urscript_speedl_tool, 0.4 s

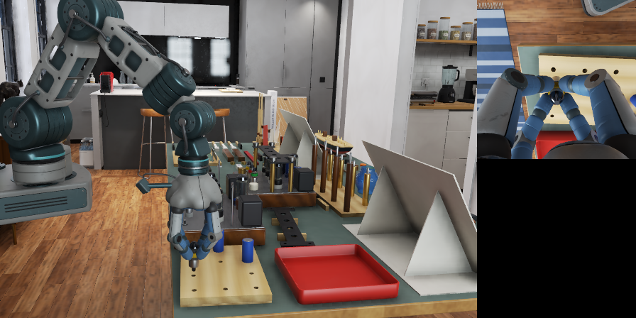R -82 363 822, 1 100 -1, 58 0 81, 16, tips 0 -18 156, 18 0 157, 0 18 157, -18 0 157. Base. Camera 470, 0 21 98, 100 -2 0

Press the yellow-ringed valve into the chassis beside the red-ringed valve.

speedl(in_tool([0.128, 0.134, -0.124, -0.01, 0.01, -0.02]), a=5)
rq_move(253)
set_thumb([0.000, 0.022, -0.019])
set_index([-0.028, 0.000, -0.035])
set_middle([0.000, -0.025, -0.035])
set_ring([0.027, 0.000, -0.035])
set_base([0.000, 0.000, 0.000])
